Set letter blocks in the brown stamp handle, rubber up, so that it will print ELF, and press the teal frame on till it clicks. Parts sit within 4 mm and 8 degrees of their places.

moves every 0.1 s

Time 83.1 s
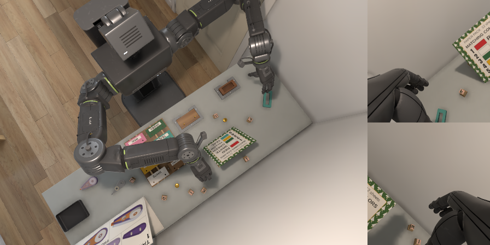C582 R518717237500600500561500421081t513490603i518589604m503590605r489590602l476588586e427668246 L579720324500600500439500579081t513510603i518411604m503410605r489410602l476412586e556692416

R498499500 L498499501
R498498500 L499498500
R499495500e501496500 L499495500e500494499
R499490500e501491500 L499490500e500489499
R499485501e501485500 L498484501e500484500
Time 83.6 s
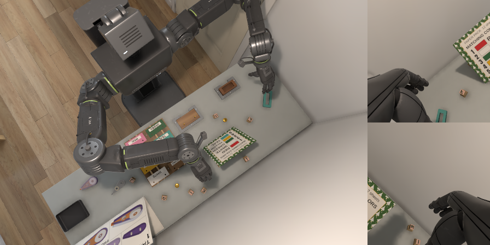C582 R518716237500600500561500421081t513490603i518589604m503590605r489590602l476588586e427667246 L579719324500600500439500579081t513510603i518411604m503410605r489410602l476412586e556691416

R498480501e501480499 L498479501e500479500
R498475501e501476500 L498474501e500474500
R498470500e500474500 L498470501e499469499
R498467500e501473501 L498467500e499467499
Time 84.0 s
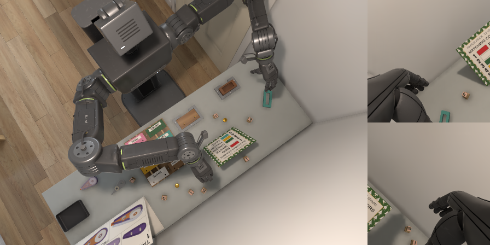C582 R518707237500600500561500421081t513490603i518589604m503590605r489590602l476588586e427659246 L579711324500600500439500579081t513510603i518411604m503410605r489410602l476412586e556683416

R499469500e501474501 L499469500e499469499
R499472500e501475500 L499472500e500472499
R499474500e501475500 L499474501e500473500
R498473500e501474500 L498473501e500472500
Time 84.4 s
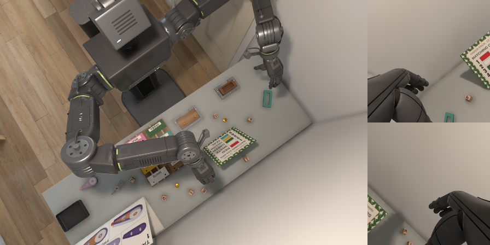C582 R518697237500600500561500421081t513490603i518589604m503590605r489590602l476588586e427650246 L580701324500600500439500579081t513510603i518411604m503410605r489410602l476412586e556673416

R498473500e500474500 L498473501e500472500
R498474500e501475500 L498474500e500473499
R498475500e501476500 L498475500e500474499
R498476500e501477500 L499475500e500474499
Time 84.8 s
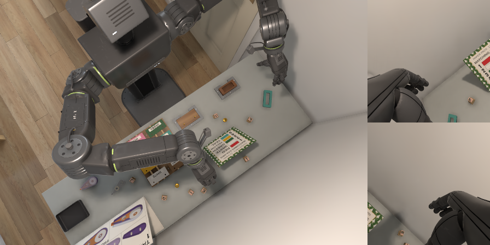C582 R518689237500600500561500421081t513490603i518589604m503590605r489590602l476588586e427641247 L579693324500600500439500579081t513510603i518411604m503410605r489410602l476412586e556664416

R498476500e501477500 L499475501e500475500
R498475500e501477499 L498475501e500475500
R498474500e501475500 L498474501e500473500
R499474501e501475500 L498474500e500473499
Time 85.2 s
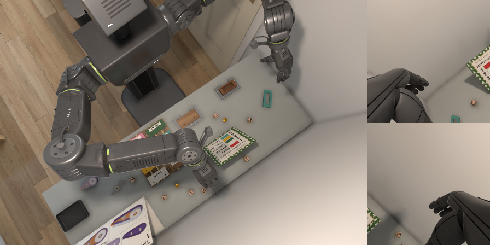C582 R518680237500600500561500421081t513490603i518589604m503590605r489590602l476588586e427633246 L579683324500600500439500579081t513510603i518411604m503410605r489410602l476412586e556656416

R499475501e501476500 L498475500e500473499
R499476500e501477499 L498476500e500475499
R498475500e501476499 L498475501e500474500
R498474500e501475500 L498474501e500473500
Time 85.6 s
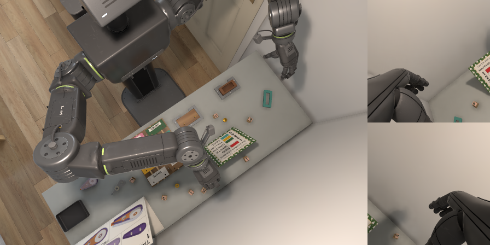C582 R518671237500600500561500421081t513490603i518589604m503590605r489590602l476588586e427624246 L579675324500600500439500579081t513510603i518411604m503410605r489410602l476412586e556647416

R498473501e501475500 L498473501e500473500
R498474500e501475500 L498474501e500473499
R498474500e501475500 L499474500e500473499
R498475500e501475500 L499474500e500473499
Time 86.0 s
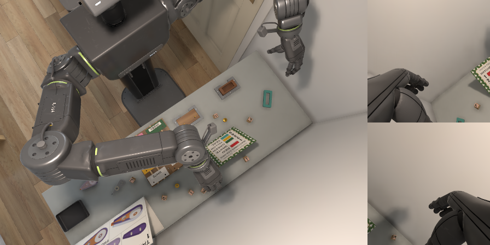C582 R518663237500600500561500421081t513490603i518589604m503590605r489590602l476588586e427615246 L579667324500600500439500579081t513510603i518411604m503410605r489410602l476412586e556638416

R498474500e501475500 L498474500e500473499
R498474500e501475500 L498474501e500473500
R498474501e501476499 L498474501e500473500
R498477501e501476499 L498476501e500475500
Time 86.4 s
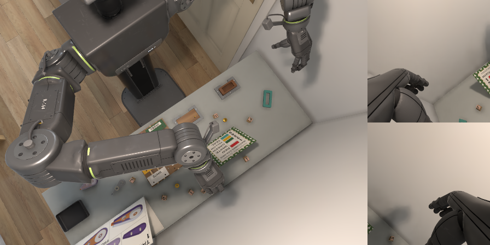C582 R518653237500600500561500421081t513490603i518589604m503590605r489590602l476588586e427606246 L579657324500600500439500579081t513510603i518411604m503410605r489410602l476412586e556629416

R498481501e502478499 L498481501e501478500
R498486500e501484499 L498486500e501484500
Re501491499 Le501490499
hold
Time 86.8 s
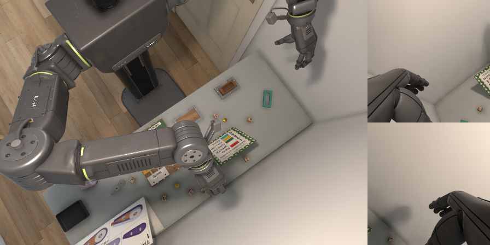C582 R518648237500600500561500421081t513490603i518589604m503590605r489590602l476588586e427600246 L579652324500600500439500579081t513510603i518411604m503410605r489410602l476412586e556624416

hold
L498498501
hold
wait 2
B500500497
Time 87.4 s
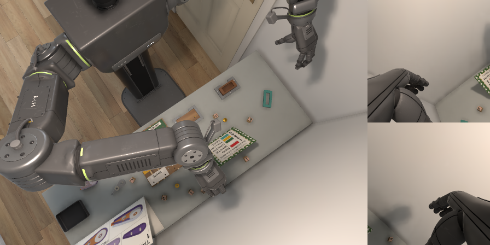C582 R518648237500600500561500421081t513490603i518589604m503590605r489590602l476588586e427599246 L579652324500600500439500579081t513510603i518411604m503410605r489410602l476412586e556624416

B500501490
B500502481
B500503472
B499503463
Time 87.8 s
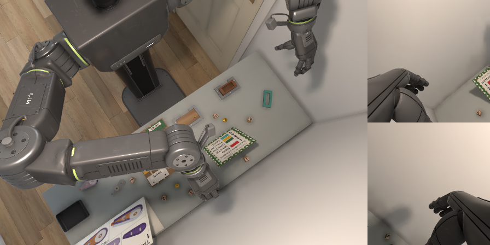C582 R512648233500600500557500418081t513490603i518589604m503590605r489590602l476588586e422599247 L578652317500600500443500582081t513510603i518411604m503410605r489410602l476412586e560624410

B499504455
B499504448
B500505441
B500506434
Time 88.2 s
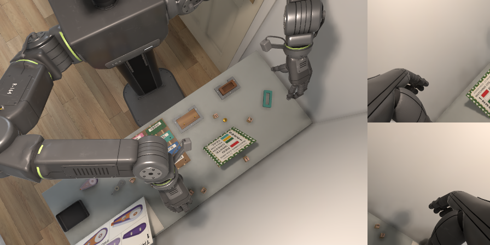C582 R494648225500600500544500410081t513490603i518589604m503590605r489590602l476588586e407599253 L572652298500600500456500590081t513510603i518411604m503410605r489410602l476412586e568624393

B499506429
B499506425
B499507422
B499508419
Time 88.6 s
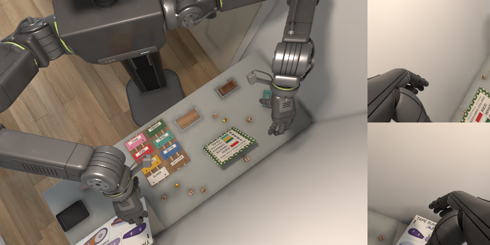C582 R469648219500600500526500403081t513490603i518589604m503590605r489590602l476588586e387599265 L560652275500600500474500597081t513510603i518411604m503410605r489410602l476412586e575624366

B499507418
B500507418
B500507419
B499507420
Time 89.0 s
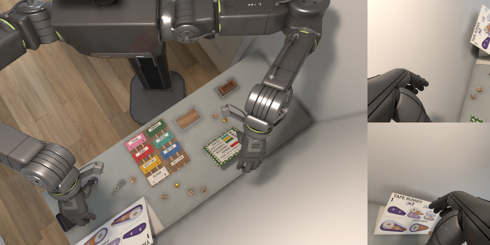C582 R433648219500600500498500400081t513490603i518589604m503590605r489590602l476588586e369599283 L536652248500600500502500600081t513510603i518411604m503410605r489410602l476412586e576624334

B499507423
B499507428
B500506433
B500505438
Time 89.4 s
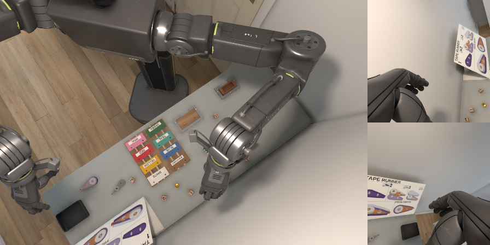C582 R405648226500600500476500403081t513490603i518589604m503590605r489590602l476588586e356599302 L512652232500600500524500597081t513510603i518411604m503410605r489410602l476412586e570624307

B499505444
B499504451
B500504459
B500503468
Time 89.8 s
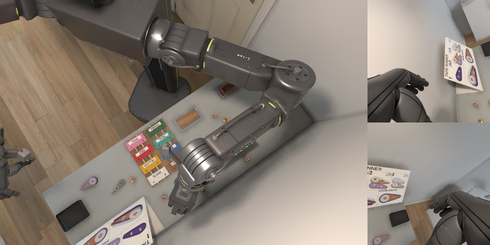C582 R387648234500600500462500408081t513490603i518589604m503590605r489590602l476588586e351599317 L494652224500600500538500592081t513510603i518411604m503410605r489410602l476412586e562624290

B499502477
B500501486
hold
hold
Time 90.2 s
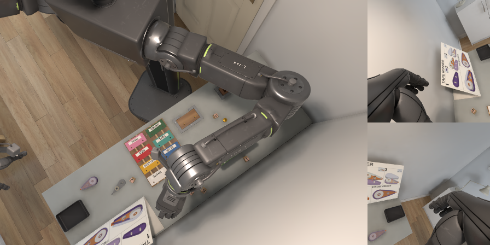C582 R382648237500600500458500409081t513490603i518589604m503590605r489590602l476588586e349599322 L488652222500600500542500591081t513510603i518411604m503410605r489410602l476412586e559624284

hold
hold
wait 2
Lr500502500
Li501500500m501500500r500521501l501508504
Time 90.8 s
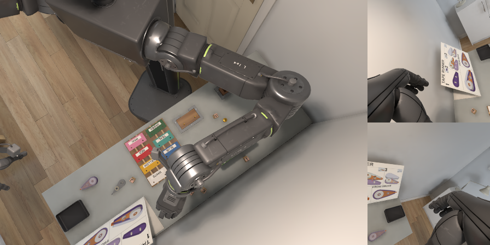C582 R382648237500600500458500409081t513490603i518589604m503590605r489590602l476588586e349599322 L488652222500600500542500591081t513510603i518411604m503410605r489410602l476412586e559624284

Li502500500r501546487l503534504
Lm502500500r502550465l506552486
Lr502532455l505543464
Ll503520464
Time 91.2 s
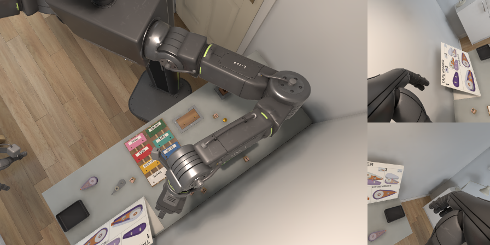C582 R382648237500600500458500409081t513490603i518589604m503590605r489590602l476588586e349599322 L488652222500600500542500591081t513510603i520411604m505410605r491465570l482465573e559624284

hold
Lr500500496
L500501501500499500500t500497501i500506501m500503500l500500496
L503507500500496500500t500491501i500512501m500509500e501500501
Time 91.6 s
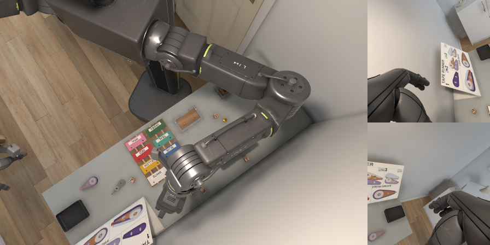C582 R382648237500600500458500409081t513490603i518589604m503590605r489590602l476588586e349599322 L488652222500600500542500591081t513510603i520413605m505411605r492466556l482468553e559624284

L508517498500492500500t500489501i500514501m500512500e502502503
L513529495500486500500t500489500i500512500m500512500e503510502
L517541492500482500500t500489500i500511500m500512500e504521500
L519552491500479500500t500488500i500504500m500512500e503517500
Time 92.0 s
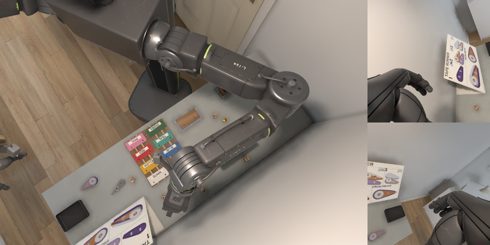C582 R382648237500600500458500409081t513490603i518589604m503590605r489590602l476588586e349599322 L492661219500600501529499596056t513496604i520430606m505426605r492466556l482468550e561628285

L521559490499478500500t500493500i500504500m500505500e502510501
L522564491499477499500t500495500i500503500m500504500e499511497
L521565491499477499500t500495500i500504500m500503500r500500499
L520566491500478499500t501478496i499511498m500512497r500500498l501499498
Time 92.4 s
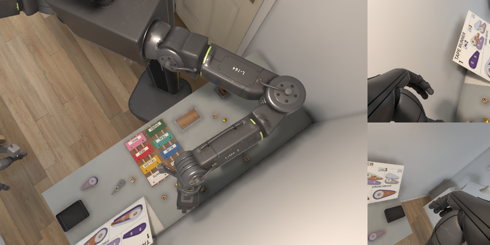C582 R382648237500600500458500409081t513490603i518589604m503590605r489590602l476588586e349600322 L499682215499600501502500600042t513488605i520434606m505433605r492466556l482468550e561632284

L520567491500478499500t500496499i500503499m500503499r500500499l500500499
L520568491499479499500t500505500i501497500m500497500r500500501
L520568491499479499500i501494501r500500501l500500501
L519568492499479500500m500497501
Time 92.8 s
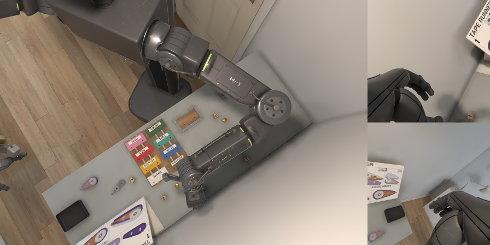C582 R382648237500600500458500409081t513490603i518589604m503590605r489590602l476588586e349600322 L506706211500600501477499597037t513485604i520435605m505435605r492466555l482467550e559648282

L519568492499479500500
L519569492499479499500
L519569491500479499500
L519569491500479499500
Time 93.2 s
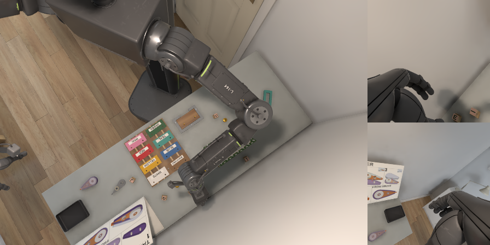C582 R382648237500600500458500409081t513490603i518589604m503590605r489590602l476588586e349600322 L512726208499600500457499590040t513487604i520434605m505434605r492466555l482467550e554668282

L519569491499479499500e470547499
L519569492499479499500
L519566491499479499500
L518562492499480499500
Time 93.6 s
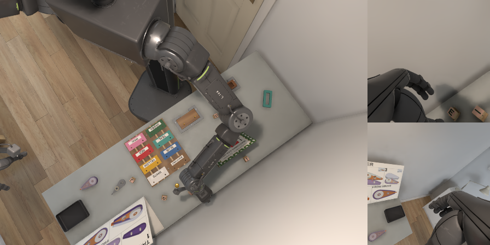C582 R382648237500600500458500409081t513490603i518589604m503590605r489590602l476588586e349599322 L519753203499600501433499575040t513487604i520434605m505434605r492466555l482467550e543683282

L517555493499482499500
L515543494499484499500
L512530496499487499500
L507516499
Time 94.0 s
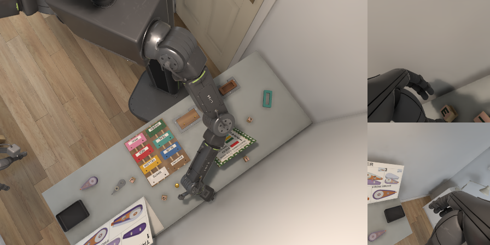C582 R382648237500600500458500409081t513490603i518589604m503590605r489590602l476588586e349599322 L524770200500600500420499560040t513487604i520434605m505434605r492466555l482467550e530692279

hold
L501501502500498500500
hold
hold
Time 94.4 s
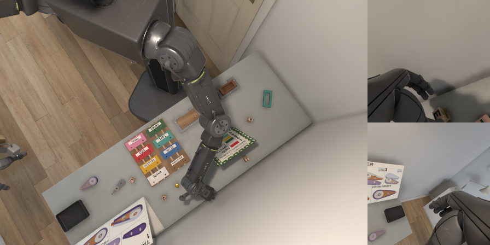C582 R382648237500600500458500409081t513490603i518589604m503590605r489590602l476588586e349599322 L525772200500600500418500557040t513487604i520434605m505434605r492466555l482467550e528693278

hold
hold
L506497506500501500500
L513496511
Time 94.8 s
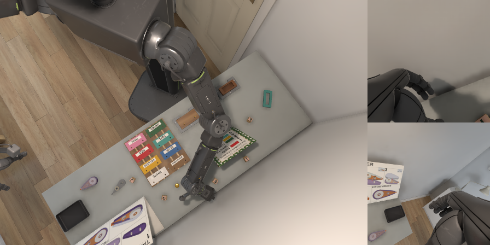C582 R382648237500600500458500409081t513490603i518589604m503590605r489590602l476588586e349599322 L526772200500600500418500557040t513487604i520434605m505434605r492466555l482467550e529693279

L521494517500502500500
L526493521499503499500
L524498520
L518503516500502500500
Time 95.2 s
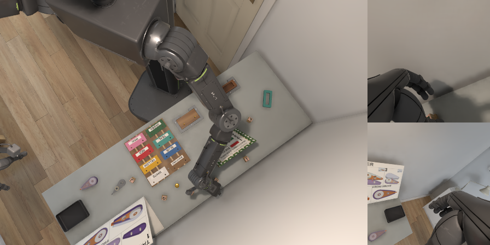C582 R382648237500600500458500409081t513490603i518589604m503590605r489590602l476588586e349599322 L534770206501600499420501560040t513487604i520434605m505434605r492466555l482467550e538690284

L510504509
hold
L501500502
hold
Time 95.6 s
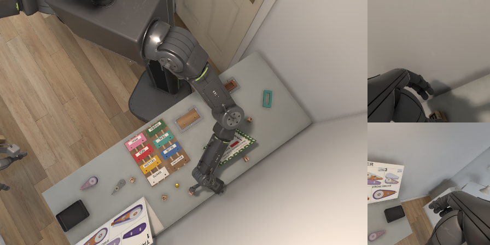C582 R382648237500600500458500409081t513490603i518589604m503590605r489590602l476588586e349599322 L536771208500600500420500560040t513487604i520434605m505434605r492466555l482467550e539689285

hold
hold
hold
L499498502
hold
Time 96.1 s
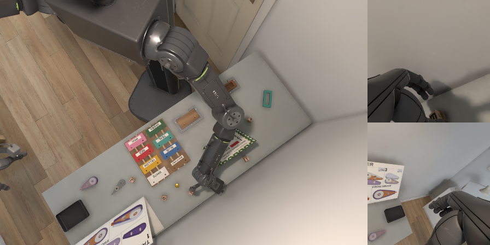C582 R382648237500600500458500409081t513490603i518589604m503590605r489590602l476588586e349599322 L536771208500600500420500560040t513487604i520434605m505434605r492466555l482467550e539689285

L499498502
hold
hold
L506501506
L512504510t500497500i500503500m500503500
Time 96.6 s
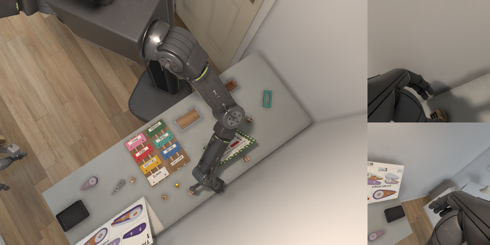C582 R382648237500600500458500409081t513490603i518589604m503590605r489590602l476588586e349599322 L537772209500600500420500560040t513487604i520434605m505434605r492466555l482467550e540689286

L516511513t500495500m500502500
L515517512t501479496i499510499m500509498r500500498l500500498
L511522509t500497500i500503500m500503500r500500501l501500500
L505524505t501485496i499509498m500509498r500500499l500500499
